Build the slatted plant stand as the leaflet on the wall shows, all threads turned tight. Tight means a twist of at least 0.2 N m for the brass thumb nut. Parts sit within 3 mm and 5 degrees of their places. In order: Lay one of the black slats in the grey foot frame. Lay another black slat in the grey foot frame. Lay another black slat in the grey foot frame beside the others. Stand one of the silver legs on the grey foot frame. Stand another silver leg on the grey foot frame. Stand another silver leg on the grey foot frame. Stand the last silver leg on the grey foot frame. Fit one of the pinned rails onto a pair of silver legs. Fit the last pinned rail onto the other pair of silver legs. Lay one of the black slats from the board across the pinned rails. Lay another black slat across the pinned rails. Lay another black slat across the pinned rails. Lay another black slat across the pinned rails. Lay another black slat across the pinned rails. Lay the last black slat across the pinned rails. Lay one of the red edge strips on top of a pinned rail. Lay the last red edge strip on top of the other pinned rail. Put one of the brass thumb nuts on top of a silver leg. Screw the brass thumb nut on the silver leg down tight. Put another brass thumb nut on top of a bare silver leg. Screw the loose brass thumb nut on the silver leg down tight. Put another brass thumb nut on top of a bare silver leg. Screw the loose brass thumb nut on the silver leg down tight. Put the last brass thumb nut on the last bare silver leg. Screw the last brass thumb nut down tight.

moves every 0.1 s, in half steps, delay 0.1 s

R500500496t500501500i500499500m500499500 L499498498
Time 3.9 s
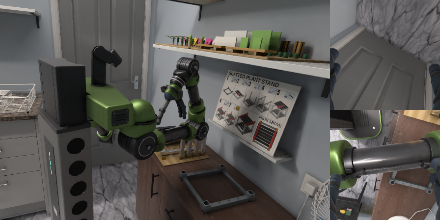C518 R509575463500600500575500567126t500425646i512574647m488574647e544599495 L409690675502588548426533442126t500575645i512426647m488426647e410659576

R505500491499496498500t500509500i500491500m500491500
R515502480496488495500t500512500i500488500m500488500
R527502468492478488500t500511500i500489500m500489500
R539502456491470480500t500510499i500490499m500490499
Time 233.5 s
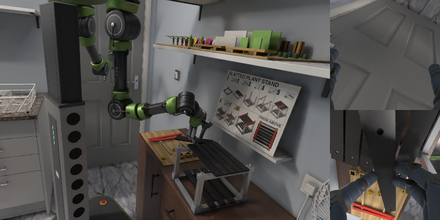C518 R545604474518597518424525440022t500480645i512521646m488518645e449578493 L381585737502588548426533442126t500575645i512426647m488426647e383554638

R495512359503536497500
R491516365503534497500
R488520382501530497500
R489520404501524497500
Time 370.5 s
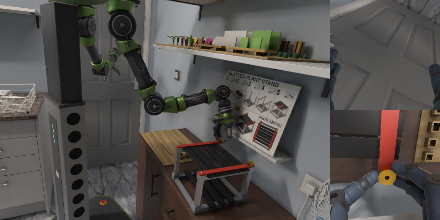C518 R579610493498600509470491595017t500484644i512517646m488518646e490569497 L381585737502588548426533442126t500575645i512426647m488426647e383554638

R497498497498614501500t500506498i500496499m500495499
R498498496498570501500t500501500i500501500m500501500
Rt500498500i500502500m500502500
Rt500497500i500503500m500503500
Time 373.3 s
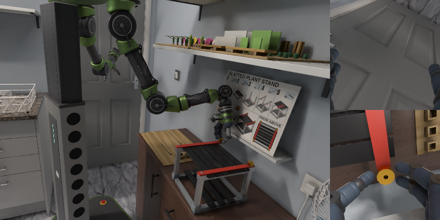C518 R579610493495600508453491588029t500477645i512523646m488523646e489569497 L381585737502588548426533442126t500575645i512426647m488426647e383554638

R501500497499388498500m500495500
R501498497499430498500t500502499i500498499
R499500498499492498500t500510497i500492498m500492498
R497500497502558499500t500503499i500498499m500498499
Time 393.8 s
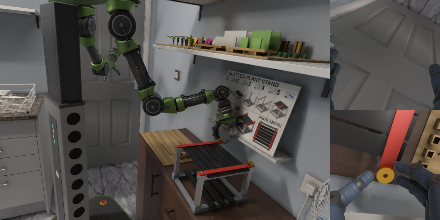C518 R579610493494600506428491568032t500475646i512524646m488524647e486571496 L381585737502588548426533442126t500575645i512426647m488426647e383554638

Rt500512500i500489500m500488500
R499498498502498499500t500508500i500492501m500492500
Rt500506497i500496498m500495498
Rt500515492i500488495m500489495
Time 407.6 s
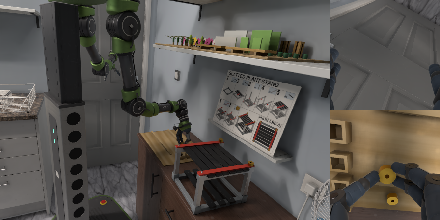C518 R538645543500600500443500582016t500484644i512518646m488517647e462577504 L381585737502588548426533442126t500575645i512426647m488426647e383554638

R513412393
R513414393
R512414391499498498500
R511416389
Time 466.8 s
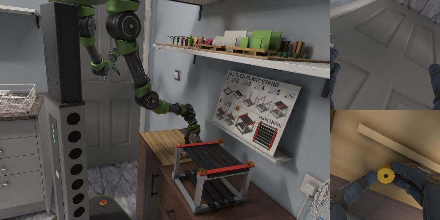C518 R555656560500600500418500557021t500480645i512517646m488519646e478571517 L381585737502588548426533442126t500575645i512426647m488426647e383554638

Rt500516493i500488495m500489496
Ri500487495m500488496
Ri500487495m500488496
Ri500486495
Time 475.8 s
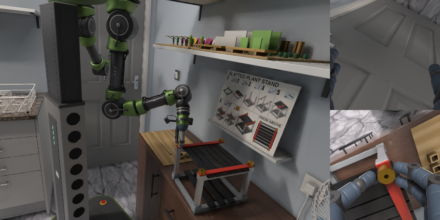C518 R523610473498600509485491598027t500478645i512521646m488522646e440578494 L381585737502588548426533442126t500575645i512426647m488426647e383554638

R502500499499358498500t500503501i500496500
R504500498501364497500
R503498497501402497500t500502500
R503498497499456498500t500507497i500495498m500495498
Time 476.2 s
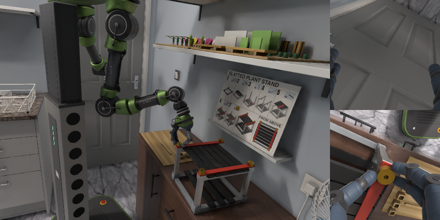C518 R523610473492600505418491556021t500480646i512518646m488518646e432577497 L381585737502588548426533442126t500575645i512426647m488426647e383554638

R498500496499528498500t500512495i500491497m500492497
R496500495500588500500
R498500495500626500500m500491497
R498500495500642500500t500510496i500491497
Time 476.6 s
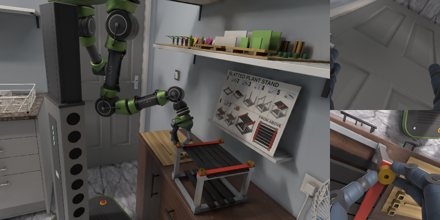C518 R523610473494600507437491577017t500483644i512517646m488517646e433577496 L381585737502588548426533442126t500575645i512426647m488426647e383554638

R498498495498644501500
R498498496498638501500t500508497i500494498m500494498
R498498496498598501500t500503499i500498499m500498499
R500498496498554501500t500499500i500501500m500501500
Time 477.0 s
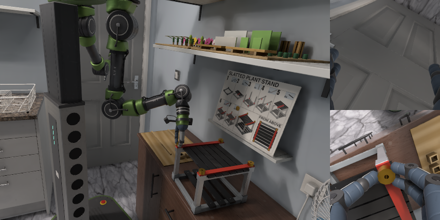C518 R522610473500600509503491600017t500483644i512517646m488517646e440578494 L381585737502588548426533442126t500575645i512426647m488426647e383554638

R498500496500518500500t500498500i500502500m500502500
R499500498t500496500i500503500m500503500
R499500498i500503500m500503500
hold
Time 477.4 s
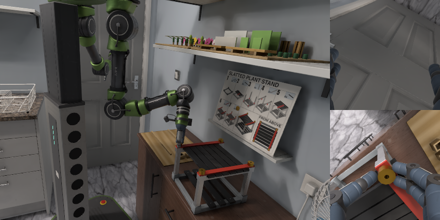C518 R522610472501600508518492598025t500479644i512520646m488520646e443578494 L381585737502588548426533442126t500575645i512426647m488426647e383554638

Rt500498500i500503500m500503500
Rt500498501
R501500497500474500500t500497501m500502500
R501500497500430500500i500502501
R502500499500388500500
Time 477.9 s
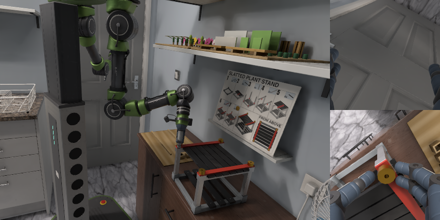C518 R523610472501600508510492599029t500476645i512523646m488523646e443578494 L381585737502588548426533442126t500575645i512426647m488426647e383554638

R502500499500366500500
R502498499499358498500t500504500i500495500m500496500
R501498497501356497500
R501498497501382497500i500494500
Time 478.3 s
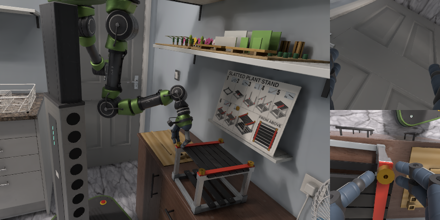C518 R523610473494600507438491578028t500477645i512522647m488522646e435577495 L381585737502588548426533442126t500575645i512426647m488426647e383554638

R503500497500426496500t500504501i500496500m500496501
R500500496499492498500t500506498i500495498m500496499
R498502496500560500500t500513495i500490496m500490497
R498500495500610500500m500492497
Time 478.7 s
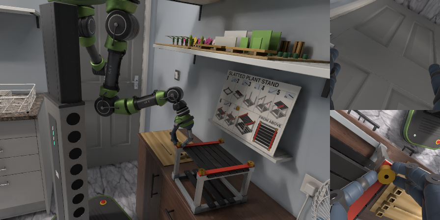C518 R523610473493600505418491556018t500482645i512517646m488517646e431577497 L381585737502588548426533442126t500575645i512426647m488426647e383554638

R498500495500636500500t500508497i500492498m500494498
R498498495498644501500t500507498i500493498
R498498496498646501500t500508498m500494498
R498498496498620501500t500504499i500496499m500497499
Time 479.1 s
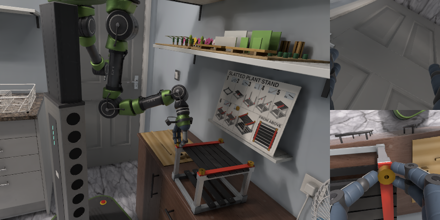C518 R522610473498600509474491596017t500483644i512517646m488517646e436577495 L381585737502588548426533442126t500575645i512426647m488426647e383554638

R498500496498574501500t500501500i500500499m500500501
R498500496500534500500t500499500i500502500m500502500
R501500497500510500500t500497500i500503500m500503500
R501500497500476500500t500496499i500503500m500504499
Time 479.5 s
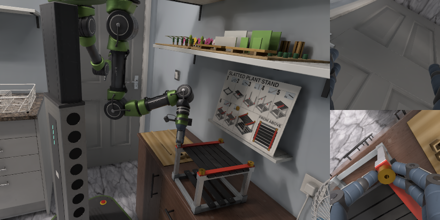C518 R522610472502600508518492598021t500481645i512519646m488519646e443578494 L381585737502588548426533442126t500575645i512426647m488426647e383554638

R502500499500428500500i500503500
R502500499500386500500t500498500
R502500499500366500500t500498500i500502500m500502500
R501498497500358500500t500502501i500496500m500497501
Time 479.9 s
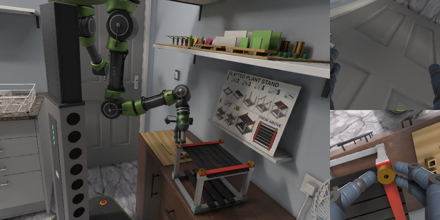C518 R523610473497600508475491596027t500478644i512522646m488522646e439578494 L381585737502588548426533442126t500575645i512426647m488426647e383554638

R502498499501358497500m500497501
R503500497501382497500
R503500497500426496500t500499500i500501500m500500501
R500500496499492498500t500506498i500496499m500495498
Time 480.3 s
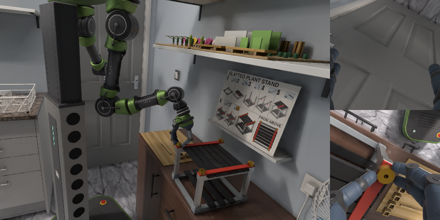C518 R523610473493600504413491548023t500480645i512519646m488520647e431577497 L381585737502588548426533442126t500575645i512426647m488426647e383554638

R498500496500560500500t500513495i500489497m500489496
R498500495500610500500t500519492i500484495m500484494
R498500495500636500500t500514495i500489496m500490497
R498500495498644501500t500514495i500489496m500489497
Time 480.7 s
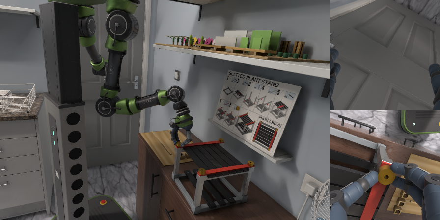C518 R523610473495600507437491577016t500483644i512516646m488516645e432577496 L381585737502588548426533442126t500575645i512426647m488426647e383554638

R498498496498646501500t500515495i500488496
R498498496498620501500t500507497i500494498m500494498
R498500496498574501500t500500499i500499500m500500499
R498500496500534500500t500498500i500501500m500501500
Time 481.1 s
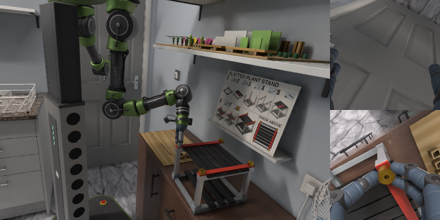C518 R522610473501600508509492599017t500483644i512516646m488517646e441578494 L381585737502588548426533442126t500575645i512426647m488426647e383554638

Rt500497500i500503500m500503500
R501500497501478502500t500497500i500504500m500503500
R502500499501428502500
R504500498500386500500t500499500
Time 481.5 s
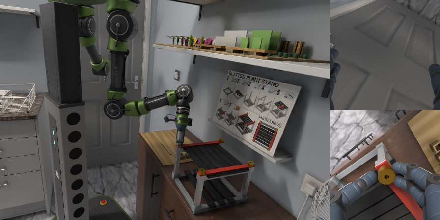C518 R522610472501600508511492599023t500479644i512520646m488520646e442578494 L381585737502588548426533442126t500575645i512426647m488426647e383554638

R502500499500364500500t500498501i500503500m500503500
R501500497499358498500t500501502i500496501m500497501
R502498499501356497500
R501498497500382496500t500503500
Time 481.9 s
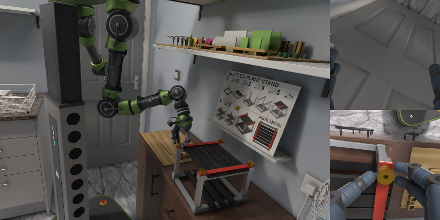C518 R523610473494600507437491577025t500478645i512520647m488520646e435577495 L381585737502588548426533442126t500575645i512426647m488426647e383554638

R503498497500426496500t500503499i500497499m500498499
R500500496499494498500t500508497i500494497m500494498
R498500496500562500500t500510497i500492497m500493498
R498500495500610500500t500510497m500492498
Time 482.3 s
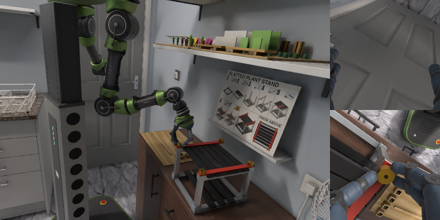C518 R523610473493600504414492551018t500481645i512517646m488517646e431576498 L381585737502588548426533442126t500575645i512426647m488426647e383554638

R498500495500634500500t500510497i500492498
R498500495498642501500t500509497m500492497
R498500496498646501500t500508498i500493498m500493498
R498500496498620501500t500504499i500497499m500496499
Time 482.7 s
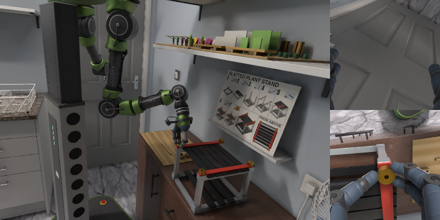C518 R522610473498600509474491596017t500482645i512516646m488517646e436577495 L381585737502588548426533442126t500575645i512426647m488426647e383554638

R500500496498576501500t500500499i500500499m500500501
Rt500499500i500502500m500502500
Rt500497500i500503500m500503500
R499500498t500496500i500504500m500504499
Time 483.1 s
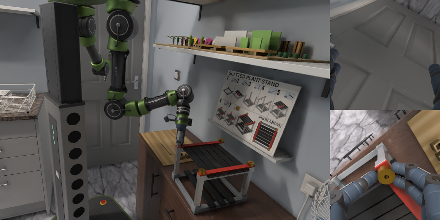C518 R522610472501600508518492598021t500480645i512518646m488519647e443578494 L381585737502588548426533442126t500575645i512426647m488426647e383554638

Rt500496500i500504500m500504500
Rt500498500m500503500
Rt500498500i500503500m500503500
R501500497502492499500
R501500497502452499500t500498501
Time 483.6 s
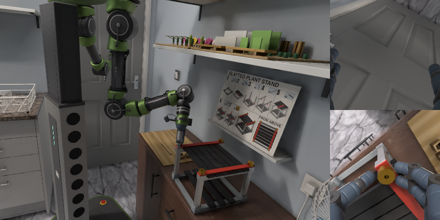C518 R522610473501600508517492598029t500477645i512523646m488523647e443578494 L381585737502588548426533442126t500575645i512426647m488426647e383554638

R501500497502408499500
R501500497500374500500
R502498499499360498500t500504500i500496500m500496500
R502498499499358498500t500505500i500495500m500495500
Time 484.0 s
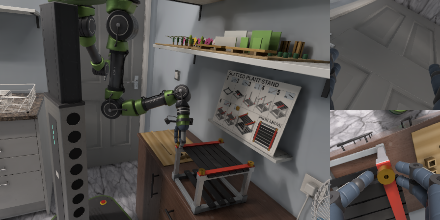C518 R523610473496600508465491593032t500475646i512523647m488524646e436577495 L381585737502588548426533442126t500575645i512426647m488426647e383554638

R502498499501364497500t500505500
R503500497500404496500t500501500i500499500m500499500
R503500497500456496500t500507498i500495499m500495499
R498500496499528498500t500513495i500490497m500490497
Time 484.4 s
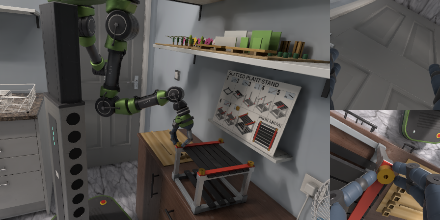C518 R523610473493600504413492548023t500480646i512519646m488519646e431576498 L381585737502588548426533442126t500575645i512426647m488426647e383554638

R496500495501588502500t500517493i500487495m500487495
R498500495501626502500t500512496i500491497m500490497
R498500495500640500500t500511496
R498498495498644501500t500510497m500492498
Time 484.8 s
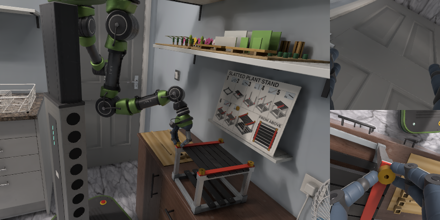C518 R523610473494600508437491577016t500483644i512516646m488517646e433577496 L381585737502588548426533442126t500575645i512426647m488426647e383554638

R498498496498638501500t500507497i500494498m500494498
R498498496498598501500t500503499i500498499m500498499
R501500497498552501500t500499500i500501500m500501500
Rt500498500i500502500m500502500
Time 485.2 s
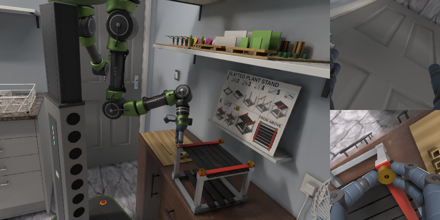C518 R522610473501600509510491599017t500483644i512517646m488517646e442578494 L381585737502588548426533442126t500575645i512426647m488426647e383554638

R501500497500498500500t500497500i500503500m500503500
R501500497500454500500t500496500i500504500m500504500
R501500497502408499500t500497500
R502500499500372500500i500503500
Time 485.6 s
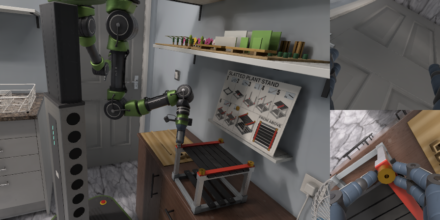C518 R523610473500600508504492600025t500479645i512521646m488521646e440578494 L381585737502588548426533442126t500575645i512426647m488426647e383554638

R502500499500360500500t500502501i500497500m500496500
R502500499499356498500t500503501
R501498497501364497500
R501498497500404496500t500502500i500499500
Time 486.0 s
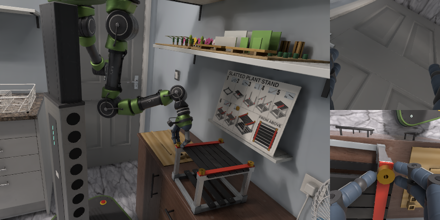C518 R523610473494600507437491577024t500479645i512520646m488520646e434577496 L381585737502588548426533442126t500575645i512426647m488426647e383554638

R501498497499456498500t500508497i500495498m500494498
R500500496500528500500t500515494i500489496m500489496
R498500495500588500500t500510496i500492498m500492498
R498500495500626500500t500508497i500494499
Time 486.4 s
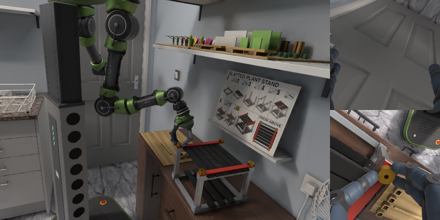C518 R523610473493600505418491556017t500483644i512517645m488517646e432577497 L381585737502588548426533442126t500575645i512426647m488426647e383554638

R498500495500642500500
R498500496498644501500t500507498
R498500496498638501500t500506498i500496498m500495498
R498500496498598501500t500502499i500499499m500498499
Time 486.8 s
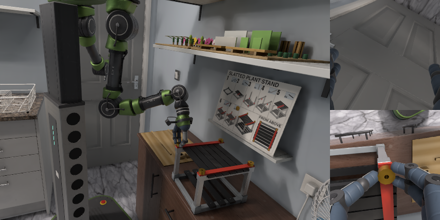C518 R522610473499600509485491598017t500483644i512517646m488517646e440578494 L381585737502588548426533442126t500575645i512426647m488426647e383554638

R500500496498554501500t500499500i500501500m500501500
Rt500498500i500502500m500502500
R501500497500496500500t500497500i500503500m500503500
R501500497502452499500t500496500i500504500m500504500
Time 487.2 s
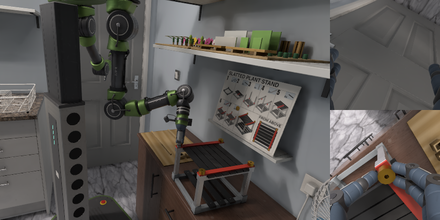C518 R522610472501600508518492598020t500481645i512518646m488518646e443578494 L381585737502588548426533442126t500575645i512426647m488426647e383554638

R502500499502406499500t500497500
R502500499500372500500t500498500i500503500m500503500
R502500499499360498500t500503501i500497501m500496500
R502500499499358498500t500503501i500497501
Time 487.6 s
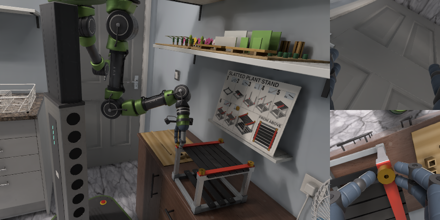C518 R523610473496600508465491593028t500478645i512522646m488522646e435577495 L381585737502588548426533442126t500575645i512426647m488426647e383554638

R502498499501364497500t500503501
R503498497499404498500t500502500i500499500m500499500
R502500495498456496500t500507497i500495498m500496498
R500500496499528498500t500509496i500494498m500494498
